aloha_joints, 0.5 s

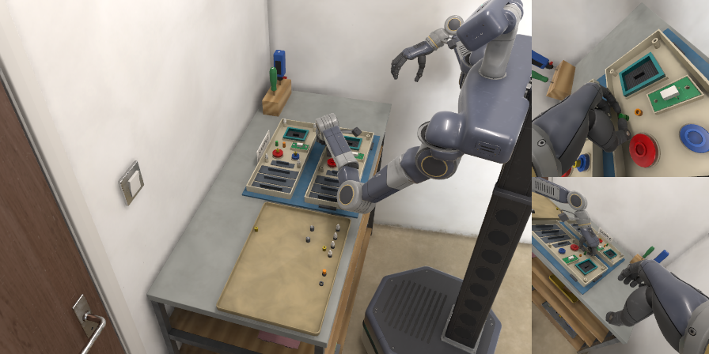R joints 89 47 -36 105 89 -108 -31, 353 -387 231, 11 22 -97, 84 50 21, 66, tips 14 6 125, 21 87 126, 4 87 125, -12 88 122, -28 89 109. L joints 2 45 -51 68 47 -63 -27, 523 -91 21, 5 1 -100, -37 93 0, 6, tips 20 -32 105, 18 -61 107, 7 -45 63, -10 -43 56, -22 -42 51. Torso joints 589. Base. Camera -85 1281 1228, 41 -63 -66, -86 -51 -5
[0.037, 0.781, -0.889, 1.192, 0.817, -1.108, -0.465, 0.06, 0.020, -0.032, 0.105, 0.018, -0.061, 0.107, 0.007, -0.045, 0.063, -0.010, -0.043, 0.056, -0.022, -0.042, 0.051, 1.553, 0.819, -0.632, 1.835, 1.549, -1.877, -0.534, 0.69, 0.014, 0.006, 0.125, 0.021, 0.087, 0.126, 0.004, 0.087, 0.125, -0.012, 0.088, 0.122, -0.028, 0.089, 0.109, 0.589, 0.000, 0.000, 0.000]

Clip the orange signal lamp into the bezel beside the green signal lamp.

[0.048, 0.804, -0.891, 1.233, 0.816, -1.150, -0.420, 0.11, 0.018, -0.029, 0.106, 0.018, -0.065, 0.107, 0.007, -0.044, 0.072, -0.010, -0.041, 0.063, -0.021, -0.040, 0.057, 1.554, 0.819, -0.632, 1.835, 1.549, -1.877, -0.534, 0.69, 0.015, 0.006, 0.125, 0.021, 0.087, 0.126, 0.004, 0.087, 0.125, -0.012, 0.089, 0.122, -0.027, 0.090, 0.109, 0.589, 0.000, 0.000, 0.000]
